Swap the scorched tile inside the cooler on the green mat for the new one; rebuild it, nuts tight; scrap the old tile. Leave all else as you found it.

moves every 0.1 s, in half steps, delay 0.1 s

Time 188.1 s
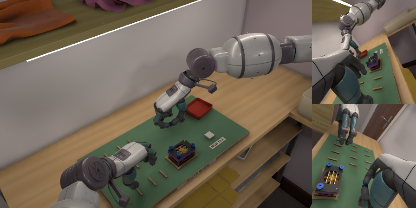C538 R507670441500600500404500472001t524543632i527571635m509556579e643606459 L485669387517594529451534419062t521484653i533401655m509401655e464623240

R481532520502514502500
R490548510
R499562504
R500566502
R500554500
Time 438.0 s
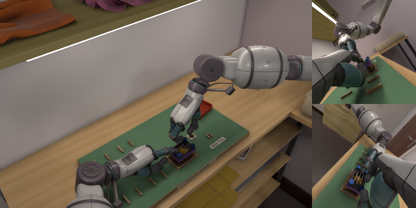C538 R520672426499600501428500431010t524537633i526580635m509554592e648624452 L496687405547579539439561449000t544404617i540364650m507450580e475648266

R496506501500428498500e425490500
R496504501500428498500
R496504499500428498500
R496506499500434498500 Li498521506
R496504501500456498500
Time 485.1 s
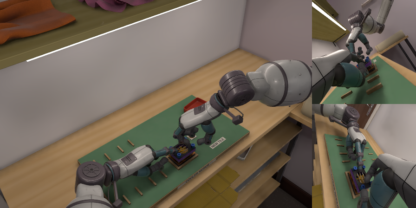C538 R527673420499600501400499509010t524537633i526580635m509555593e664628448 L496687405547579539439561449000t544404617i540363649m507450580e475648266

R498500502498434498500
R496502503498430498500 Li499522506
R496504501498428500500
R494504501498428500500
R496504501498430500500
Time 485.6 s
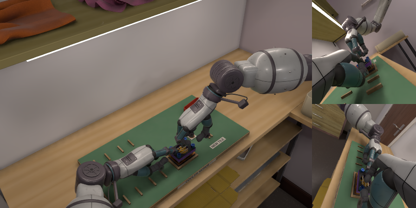C538 R527672419500600502410500456010t524537633i526580635m509555593e660620453 L496687405547579539439561449000t544404617i540364649m507450580e475648266

R496504499498430498500
R496506499498428498500 Li498523506
R494504499500428498500e425496504
R494506499500428498500
R496506499500428498500
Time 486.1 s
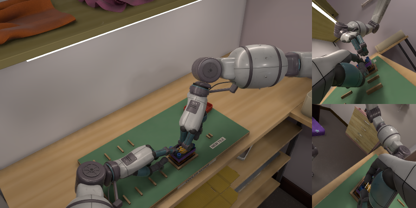C538 R526672419499600501452500412010t524537633i526580635m509555593e647619454 L496687405547579539439561449000t544404617i540364649m507450580e475648266

R496504499500428498500
R496504499500444498500e434488497
R496502501500470498500
R498502502
hold
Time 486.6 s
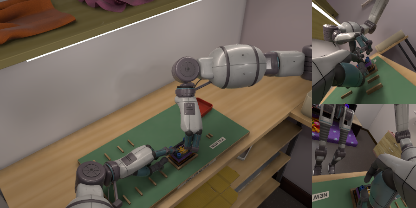C538 R525673418499600500500500400010t524537633i526580635m509555593e632618453 L496687405547579539439561449000t544404617i540364649m507450580e475648266

hold
R498518502
R498530502
R500528502500498498500
R498512502
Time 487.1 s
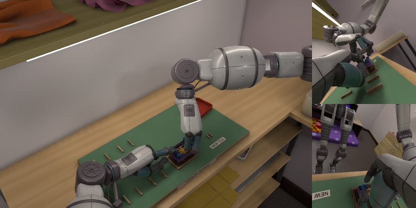C538 R526676418499600500500500400010t524537633i526580635m509555593e631619453 L496687405547579539439561449000t544404617i540364649m507450580e475648266

hold
hold
hold
Rt500502500i500496500
Rt500504500i501495500
Ri501495500
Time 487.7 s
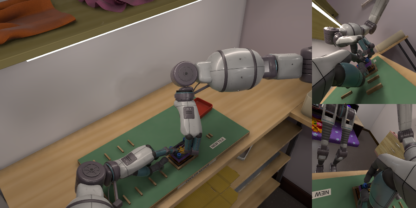C538 R526677418500600500501500400008t524538633i526578635m509555593e631619452 L496687405547579539439561449000t544404617i540364650m507450580e475648266

Rt500503500i501495500
Rt500503500i500495500
Rt500503500i500498500
Rt500503500i500501500
Rt500502498i501496498
Rt501508495i502489495m500500497
Rt502514492i503483491m500499496 Li498523506
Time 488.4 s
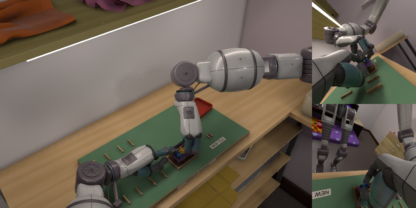C538 R526677418500600500501500400001t524543634i527574636m509555593e631619452 L496687405547579539439561449000t544404617i540364650m507450580e475648266

Rt502516492i503482490
Rt502516492m500500496
Ri503482490m500500496
Rm500500496
Rt503516492m500500496
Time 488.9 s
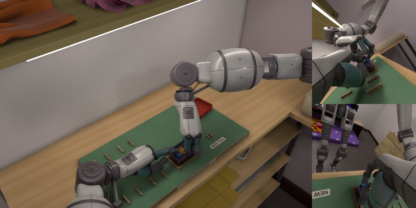C538 R525677418500600500501500400000t524544632i531571636m509554587e631620452 L496687405547579539439561449000t544404617i540364649m507450580e475648266

R501502504502504500500
R499502504502522500500m500500496 Li499524505
R501502506500540500500
R501502506500552500500m500500496
R501502506500556500500
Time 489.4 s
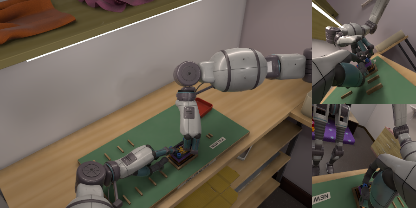C538 R526677418500600501488501401000t523544632i529571636m509554581e635620453 L496687405547579539439561449000t544404617i540364649m507450580e475648267

R501502506500556502500e562500504
R501502506500552502500i502482489m500501499 Li498524506
R501502506500534502500
hold
Li498523506
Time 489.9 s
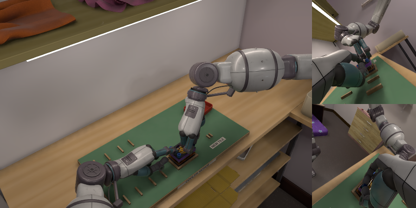C538 R526677419500600501448500414000t523544632i528571636m509555579e647621453 L497687405547579539439561449000t544404617i540365649m507450580e475648266

hold
hold
R501502504500522498500
R501502506500542498500
R501502506502554500500t505516492
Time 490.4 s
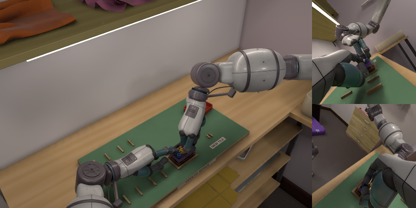C538 R526677419500600500444500417000t523544632i528571636m509555578e649621453 L496687405547579539439561449000t544404617i540364649m507450580e475648266

R501502506502556500500
R503502506500556500500 Li499523507
R503502506500552502500
R501502504500534502500
R501502504
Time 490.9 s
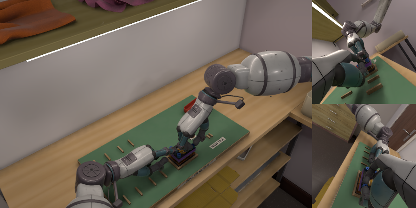C538 R526677419500600500413500451000t524544632i528571636m509555578e659622452 L496687405547579539439561449000t544404617i540364650m507450580e475648266

Li499522506
Li498523506
hold
R501502504502512500500e505494503 Li498523505
R501502506502532498500 Li499521505
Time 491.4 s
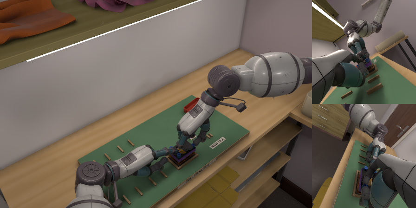C538 R526677419499600500410499457000t523544632i528571636m509555578e660622452 L496687405547579539439561449000t544404617i540364650m507450580e475648266

R501502506500548498500
R503502506500554500500 Li498522505
R503502506502556500500t508516492i503482488
R505502505502556500500
R503502504500544500500
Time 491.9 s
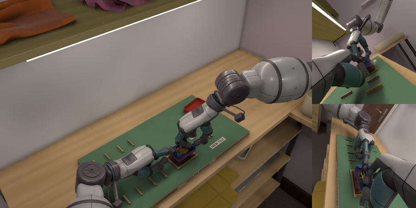C538 R527677420500600501400500496000t522544633i527571635m509555578e664625450 L496687405547579539439561449000t544404617i540364649m507450580e475648266

R502502500500524500500i504483490
R502502500
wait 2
Rt504508496i502491495 Li499522506
Rt499500500i500499500
Rt500499500i500501500
hold
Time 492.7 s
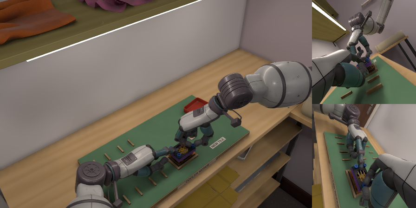C538 R527677420500600500401500511000t522544633i527571635m509555578e664628448 L496687405547579539439561449000t544404617i540364649m507450580e475648266

Rt501499500i500501500
Rt501498500 Li498523506
Rt501494500i499505499m500500501
Rt502492500i499508499m500499507
Rt502495500i499509499
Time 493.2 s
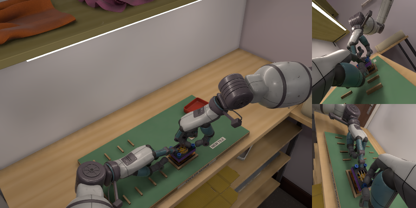C538 R527677420500600501401500511003t522541633i527574636m509555579e664628448 L496687405547579539439561449000t544404617i540364649m507450580e475648266

Ri499504500m500501509 Li498523507
Ri500500501m500500508
hold
Rm500499504 Li498522506
Li498521506
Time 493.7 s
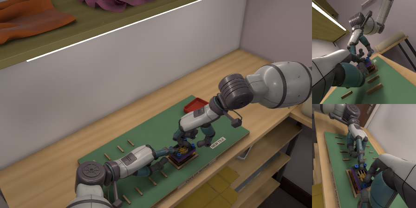C538 R527677420500600501401500511011t524536633i526581635m509554591e664628448 L496687405547579539439561449000t544404617i540364650m507450580e475648266

hold
R498498502
R498484502 Li499521505
R498470500500496500500
R498472500500476500500
R496488501500454500500 Li498522505
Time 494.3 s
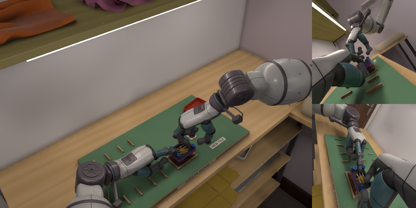C538 R527672420500600501400500509011t524536633i526580636m509554592e664627449 L496687405547579539439561449000t544404617i540364650m507450580e475648266

R496498503500438500500
R496502501498430500500
R496502501498428500500
R494502501498428500500
R496504499498428498500
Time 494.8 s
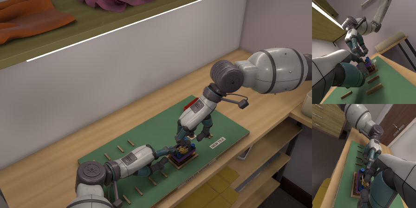C538 R527672419499600502410500456011t524536633i526580636m509554592e661620453 L496687405547579539439561449000t544404617i540364649m507450580e475648266

R496504499498428498500e445490509
R496506499498428498500
R494504501498430498500
R496506499500428498500 Li499521506
R494504499500428498500
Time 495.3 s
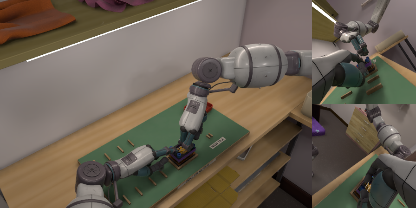C538 R526672419499600501452500412011t524536633i526580636m509554592e648618454 L496687405547579539439561449000t544404617i540364649m507450580e475648266

R494506499500428498500e420492497
R496506499500434498500
R496504501500456498500
Li498522506
Li498523506
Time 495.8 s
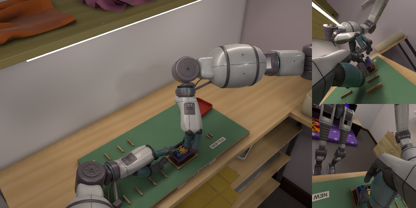C538 R525673418499600500500500400011t524536633i526580636m509554592e632617454 L496687405547579539439561449000t544404617i541363649m507450580e475648266

hold
hold
R498518502
R500530502
R500528500 Li498523506
